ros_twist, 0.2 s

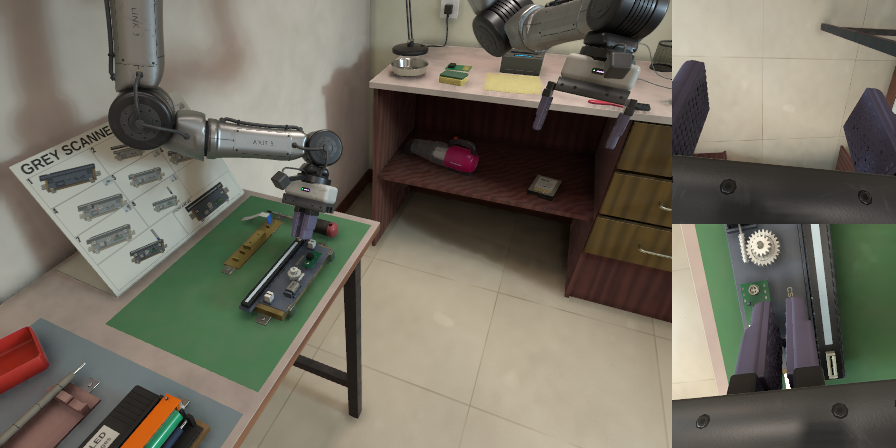R 213 -134 83, 29 -50 -82, -86 -51 0, 8. L 524 195 323, 6 -33 -94, -91 -40 8, 94. Base. Camera 847 -447 621, -68 42 -60, 55 83 -4

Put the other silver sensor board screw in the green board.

right_twist: {linear: {x: 0.079, y: 0.029, z: -0.050}, angular: {x: 0.00, y: 0.00, z: 0.00}}
right_gripper: {position: 0.000}
left_twist: {linear: {x: 0.000, y: 0.000, z: 0.000}, angular: {x: 0.00, y: 0.00, z: 0.00}}
left_gripper: {position: 0.094}
cmd_vel: {linear: {x: 0.000, y: 0.000}, angular: {z: 0.00}}
